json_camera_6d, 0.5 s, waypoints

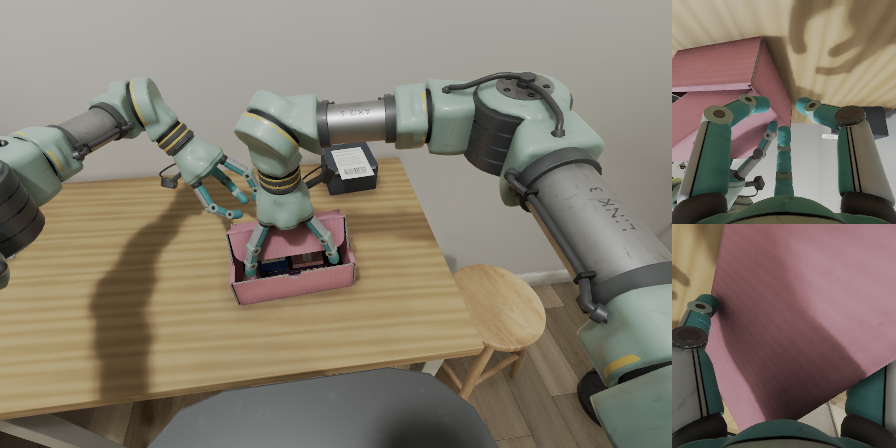R -82 38 594, -1 66 75, 20 73 -65, 142, tips 0 -82 146, 71 41 147, -71 41 147. L -184 -45 662, 59 63 51, -37 -34 86, 36, tips 0 24 147, 23 -13 146, -24 -14 147. Base. Head -8 46. Camera 1345, 0 -69 -72
{"right": {"position": [-0.082, 0.038, 0.594], "rotation": [0.979, -0.142, 0.143, 0.201, 0.735, -0.648], "gripper": 0.142, "thumb": [0.000, -0.082, 0.146], "index": [0.071, 0.041, 0.147], "middle": [-0.071, 0.041, 0.147]}, "left": {"position": [-0.184, -0.045, 0.662], "rotation": [-0.721, 0.692, -0.034, -0.372, -0.345, 0.862], "gripper": 0.036, "thumb": [0.000, 0.024, 0.147], "index": [0.023, -0.013, 0.146], "middle": [-0.024, -0.014, 0.147]}, "base": [0.000, 0.000, 0.000], "head": [-0.137, 0.804]}

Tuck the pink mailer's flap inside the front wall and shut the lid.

{"right": {"position": [-0.082, 0.038, 0.595], "rotation": [0.980, -0.141, 0.141, 0.199, 0.732, -0.651], "gripper": 0.142, "thumb": [0.000, -0.079, 0.148], "index": [0.071, 0.040, 0.147], "middle": [-0.071, 0.039, 0.147]}, "left": {"position": [-0.212, -0.052, 0.598], "rotation": [-0.470, 0.827, -0.307, -0.488, 0.046, 0.872], "gripper": 0.019, "thumb": [0.000, 0.015, 0.147], "index": [0.016, -0.009, 0.146], "middle": [-0.016, -0.009, 0.147]}, "base": [0.000, 0.000, 0.000], "head": [-0.141, 0.804]}
